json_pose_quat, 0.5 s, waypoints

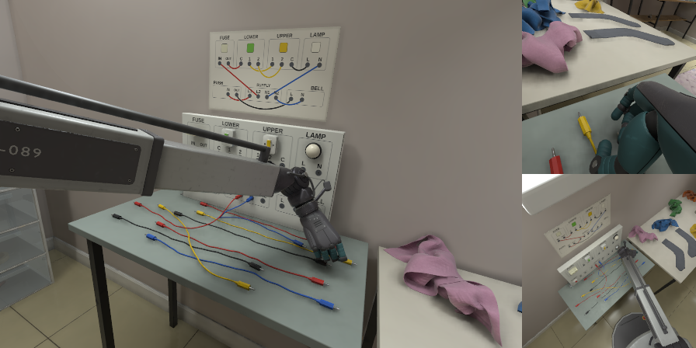R 803 -222 806, 44 -17 -88, -50 -86 -9, 15, tips 17 24 104, 17 72 105, 6 36 87, -8 32 78, -18 32 71. Base. Camera 239 -446 1191, 70 65 -29, 70 -71 8
{"arm": {"position": [0.803, -0.222, 0.806], "rotation": [0.021, 0.934, -0.262, 0.240], "gripper": 0.015, "thumb": [0.017, 0.024, 0.104], "index": [0.017, 0.072, 0.105], "middle": [0.006, 0.036, 0.087], "ring": [-0.008, 0.032, 0.078], "little": [-0.018, 0.032, 0.071]}, "base": [0.000, 0.000, 0.000]}

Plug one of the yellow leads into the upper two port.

{"arm": {"position": [0.805, -0.224, 0.803], "rotation": [0.024, 0.933, -0.267, 0.240], "index": [0.017, 0.071, 0.105], "middle": [0.006, 0.036, 0.086], "ring": [-0.008, 0.031, 0.078], "little": [-0.017, 0.032, 0.070]}}
